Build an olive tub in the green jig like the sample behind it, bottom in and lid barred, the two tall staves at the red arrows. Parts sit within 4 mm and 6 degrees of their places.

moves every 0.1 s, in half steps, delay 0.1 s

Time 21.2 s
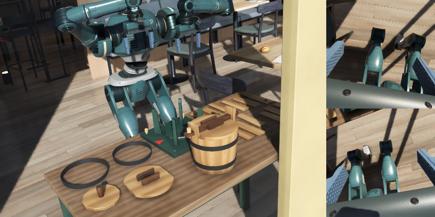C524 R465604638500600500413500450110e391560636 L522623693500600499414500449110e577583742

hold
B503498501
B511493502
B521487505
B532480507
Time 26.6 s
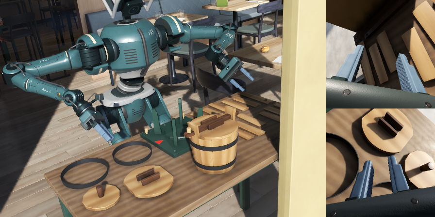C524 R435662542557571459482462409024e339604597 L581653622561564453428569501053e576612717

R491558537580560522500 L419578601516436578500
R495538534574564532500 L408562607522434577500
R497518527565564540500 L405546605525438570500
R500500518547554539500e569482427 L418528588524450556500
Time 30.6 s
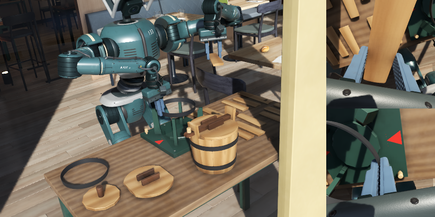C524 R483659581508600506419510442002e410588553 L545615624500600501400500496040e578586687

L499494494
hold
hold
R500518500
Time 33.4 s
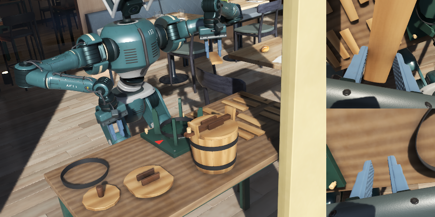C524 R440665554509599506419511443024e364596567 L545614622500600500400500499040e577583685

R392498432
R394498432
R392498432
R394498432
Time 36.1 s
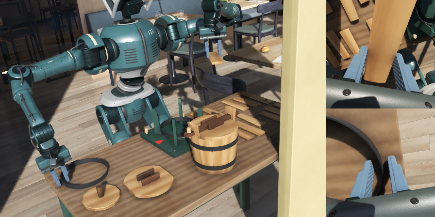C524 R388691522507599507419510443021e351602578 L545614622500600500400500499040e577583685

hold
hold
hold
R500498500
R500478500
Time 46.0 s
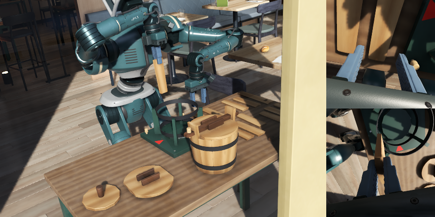C524 R485613612506600492557490419011e430567563 L527674634501600500419501442052e578612687

R500522500 L500508500
R502546498e503516493 L500518500
R505570495e504526489 L500528500
R505584493 L500534498
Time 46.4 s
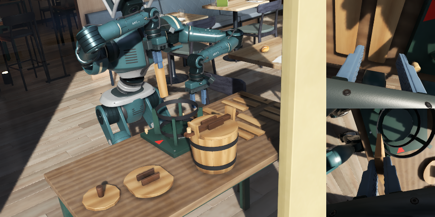C524 R486619611506600492557490419011e431569562 L527676634501600500419501442052e578613688

R505594493 L500536498
R506594491 L500536500
R505588493 L500532500
R503580495 L500526500
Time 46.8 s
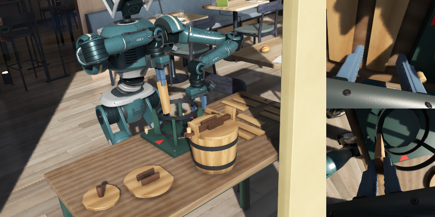C524 R487639610506600492557490419011e433578559 L527684634501600500419501442052e577617687

R504568497 L500524500
R502556498 L500524500
R502536498 L500522500
R500520498500500500513 L500518500498498500460
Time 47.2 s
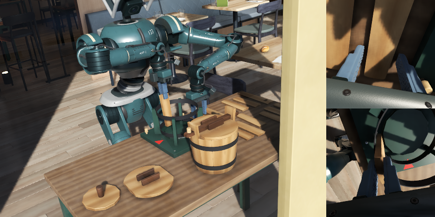C524 R487653609506600492557490419011e435587558 L527689634501600500419501442052e577619687

L500510500500500500460
L500504502500500500460
R500500500 L500500500500500500460
R500496500 L500496500500500500490
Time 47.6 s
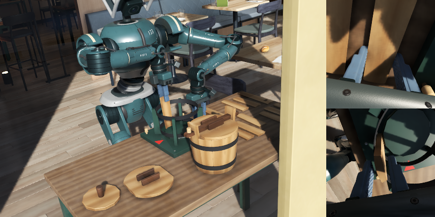C524 R487654609506600492557490419024e435589557 L527691634501600500419500442040e576621687

R498480502e496480501 L500480500500500500490
R499458504500500500506 L500458500500500500490
R505432505505506497500 L500430500
R513418503513516493500 L502406498498504500500e511452504
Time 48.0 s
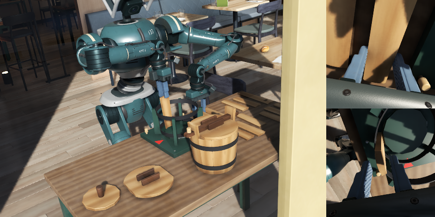C524 R487648610506600493557491418030e435585558 L527685634501600500419500442040e577619688

R530426498528534486500 L505390497495514503500e511442514
R548444496543548483500 L507384494489526506500e510442529
R556458493552554483500 L512392489482544510500
R558460492554556487500 L518402486474558512500
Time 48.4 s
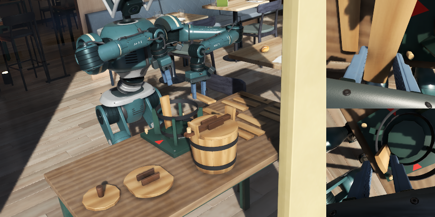C524 R495634609517598513532507406030e428583556 L528662633497600493412494454040e579608691

R558460492556554493500 L520420486467566509500
R558458492558552496500 L519438484460568506500
R557456490561548500500 L519448484458568503500
R557456490562546504500e495528497 L519450484457566499500
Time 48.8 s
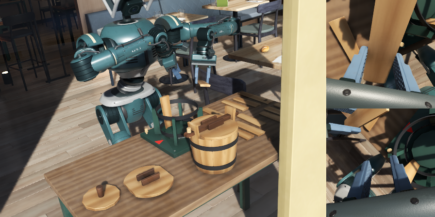C524 R507625607533585542496546411030e422591554 L532645630483595473401483503040e579602707

R553458491558540506500e500528498 L520452486458562494500
R547462490555534507500e508532500 L518456486460554494500
R537470492544524507500e510530500 L514464489468542494500
R525478495532516506500e511518502 L509476492476530495500
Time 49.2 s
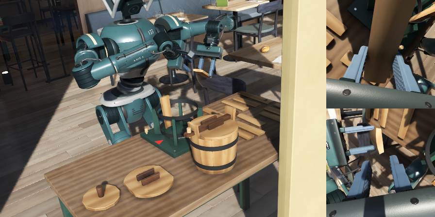C524 R518617605544564563471577443030e422598553 L535635627471585456412495547040e576601720

R514488497517508503500e506506501 L505488497487516497500
R504496499506504501500 L502496500
hold
hold
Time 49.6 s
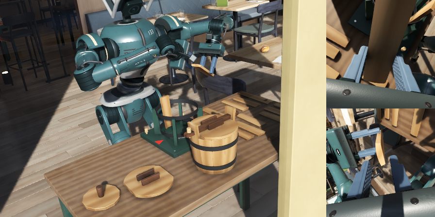C524 R520614605546557568467582453030e423600553 L536633627468582452417501556040e575601723

R508510511500498500500
R517518521500498500492
R522524528
R525526532 L500500500498500500500
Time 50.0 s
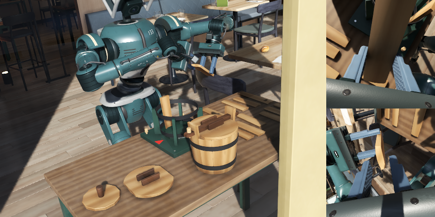C524 R523617607546557568467582453024e425601554 L536633627468582452417501556040e575601723

R523526530
R517522525500500500478
R509512514
hold
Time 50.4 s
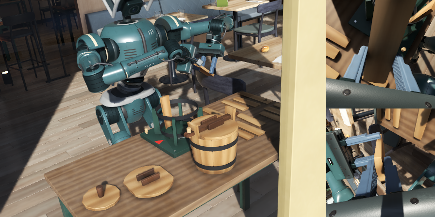C524 R527622613546557568467582453011e430603555 L536633627468582452417501556040e575601724

hold
R500502502 L498498498500500500512
hold
L500500498
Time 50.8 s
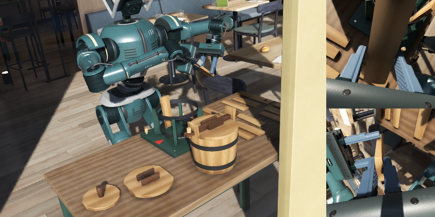C524 R527622614546557568467582453011e431604555 L536633627468582452417501556050e575601724

hold
L502498502
L506484509
R498498498498498500500 L512466520
R487494495489492496500 L521446532
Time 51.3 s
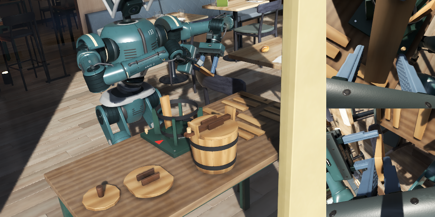C524 R527622614546557568467582453011e431604555 L537632627468582452417501556052e574601724

R472490492477484488500 L530436537502498500500
R454484487462474483500 L534458517515482503500
R441478482449464480500e472454494 L536496486530466506500
R432478477443454479500e471446496 L531542455538454506500
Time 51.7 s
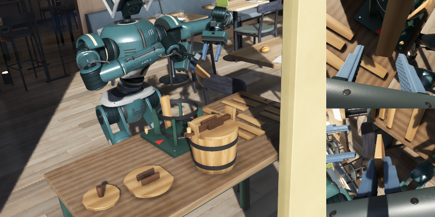C524 R521620612542565563479575437011e428600555 L543621633470583454414498551052e573598728

R428478480441448480500e471450498 L524574436540446506500e530504400
R427482482441444484500e476456501 L518588431539442502500
R429482482442442487500 L520588428536442499500
R429486484445438493500 L520590427536442497500
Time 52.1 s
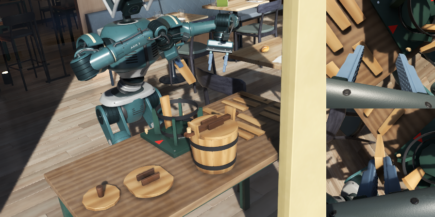C524 R506615607534583544517541410011e422589554 L548633622480593470402484514052e579599708

R432488486446436497500 L520590427534440495500
R432492487449434500500 L518588429531438492500
R432494489452434504500 L517588433526440488496
R436498489457436507500e491472506 L515590444520452490500e478522413
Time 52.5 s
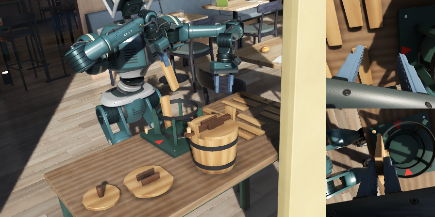C524 R492613604521595521559505420011e419582555 L553652606492599489406489467052e579603684

R443500489461440510500e493474506 L510588459514466491500
R454502493469452510500 L506572478507480494500
R469502496479466508500 L502554491502492498500
R483500497491482506500 L502530498
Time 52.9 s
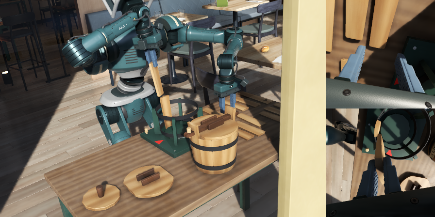C524 R479612602511599500588490453011e418577556 L555669597500600500419500442048e574608669

hold
R500500500500500500500
hold
R502504502 L500502500
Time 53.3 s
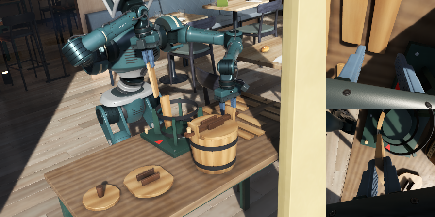C524 R477612602508600496591491461011e418577556 L555673597500600500419500442048e574610669

R502522500 L500508500
R504544499 L500518502
R508568498502500498500 L502528502
R509586496 L502534500
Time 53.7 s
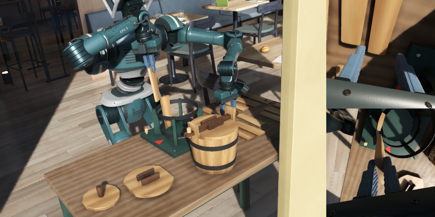C524 R478619602509600496591491461011e418580555 L555676597500600500419500442048e574611669

R509594496 L500538500
R507594496e503548493 L500536500
R508588498e503544495 L500532502
R508580498e504538497 L500526502
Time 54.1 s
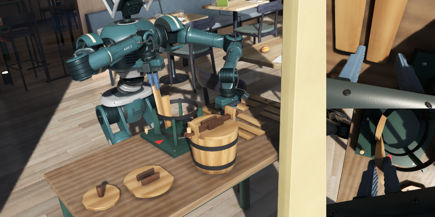C524 R480637601509600497591490461011e419590553 L556683597500600500419500442048e573614669

R506568499500502500500e506536499 L498524500
R504554499500504500500 L500522500
R500536502 L500522500
R500522502500502500513 L500520500500500500460
